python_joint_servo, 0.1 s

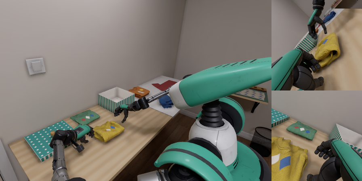R joints 120 46 -119 109 37 -44 102, 633 -107 64, 26 27 -93, 97 -8 25, 56, tips 15 11 124, 22 82 125, 4 83 125, -13 83 122, -28 85 109. L joints 87 46 -80 70 139 -53 -84, 644 135 44, 20 -38 -90, -12 90 -41, 21, tips 15 -28 124, 21 -65 125, 4 -65 125, -12 -65 122, -28 -67 109. Torso joints 154. Base. Camera 52 498 648, 55 -73 -41, -79 -61 5
right.servo_j([2.086, 0.806, -2.079, 1.895, 0.637, -0.766, 1.777])
right.gripper.move(0.056)
right.move_thumb(0.015, 0.011, 0.124)
right.move_index(0.022, 0.082, 0.125)
right.move_middle(0.004, 0.083, 0.125)
right.move_ring(-0.013, 0.083, 0.122)
right.move_little(-0.028, 0.085, 0.109)
left.servo_j([1.524, 0.797, -1.402, 1.215, 2.426, -0.923, -1.473])
left.gripper.move(0.021)
left.move_thumb(0.015, -0.028, 0.124)
left.move_index(0.021, -0.065, 0.125)
left.move_middle(0.004, -0.065, 0.125)
left.move_ring(-0.012, -0.065, 0.122)
left.move_little(-0.028, -0.067, 0.109)
torso.move(0.154)
base.move(0.000, 0.000, 0.000)

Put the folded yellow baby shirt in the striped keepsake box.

right.servo_j([2.105, 0.818, -2.071, 1.980, 0.566, -0.864, 1.828])
right.move_index(0.021, 0.083, 0.125)
right.move_little(-0.027, 0.085, 0.109)
left.servo_j([1.526, 0.801, -1.402, 1.219, 2.425, -0.924, -1.471])
left.gripper.move(0.022)
left.move_index(0.021, -0.064, 0.125)
left.move_middle(0.004, -0.066, 0.125)
